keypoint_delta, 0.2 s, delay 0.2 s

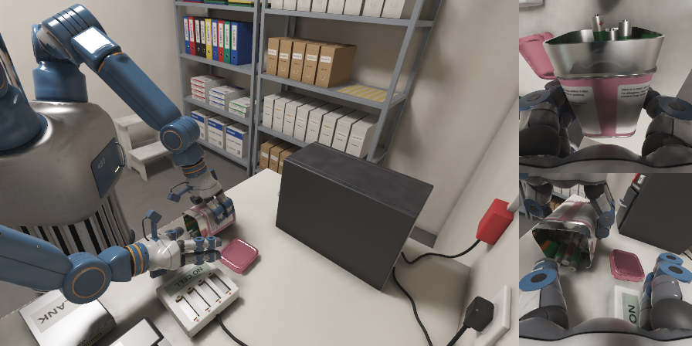R -123 463 433, 69 28 67, 73 -30 -62, 115, tips 0 -72 116, 15 72 117, -15 68 119. L -97 469 549, 32 94 -10, -69 30 65, 67, tips 0 47 116, 15 -42 118, -15 -42 117. Camera 1426, 3 53 85, 100 -6 0

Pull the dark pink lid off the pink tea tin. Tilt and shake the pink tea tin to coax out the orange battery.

R508499505503498498496501503t500500500i500501499m500503499 L500500500510495491490504510t500478495i500518496m500519495
